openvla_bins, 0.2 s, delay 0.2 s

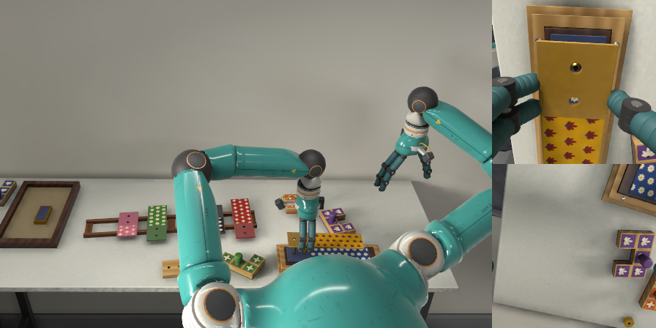R 425 40 1461, -3 82 57, -94 17 -30, 126, tips 0 -75 146, 12 74 147, -12 74 147. L 156 198 1452, -1 84 54, -1 -54 84, 51, tips 0 35 145, 12 -34 147, -12 -34 146. Base. Camera 1063, 2 -82 -57

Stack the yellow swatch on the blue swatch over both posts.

128 128 128 128 128 128 255 128 128 128 128 128 128 128 128 128 129 129 129 128 129 127 74 128 128 128 128 128 128 128 128 128 128 128 128
